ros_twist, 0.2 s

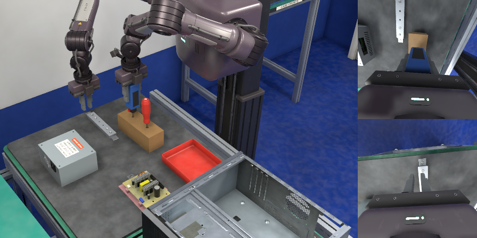R 445 -255 64, 0 0 -100, -99 -11 0, 17. L 325 -95 165, 0 -2 -100, -99 -16 0, 42. Base. Camera 971 1229 1183, -43 -67 -61, -85 53 2

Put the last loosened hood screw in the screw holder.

right_twist: {linear: {x: 0.075, y: 0.051, z: 0.030}, angular: {x: 0.00, y: 0.00, z: 0.00}}
right_gripper: {position: 0.017}
left_twist: {linear: {x: -0.004, y: -0.002, z: -0.004}, angular: {x: 0.00, y: 0.00, z: 0.00}}
left_gripper: {position: 0.066}
cmd_vel: {linear: {x: 0.000, y: 0.000}, angular: {z: 0.00}}
